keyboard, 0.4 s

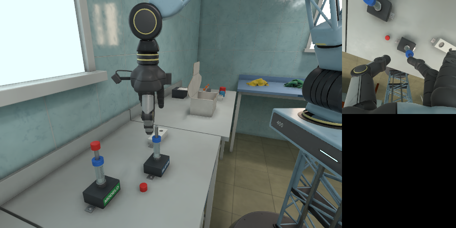R -62 227 517, 0 100 2, -2 -2 100, 44, tips 0 -35 176, 30 122 160, 0 33 178, -30 124 157. Camera 440, 1 36 93, 100 -1 0

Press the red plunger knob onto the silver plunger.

> a13 f25 s38 i1 q29
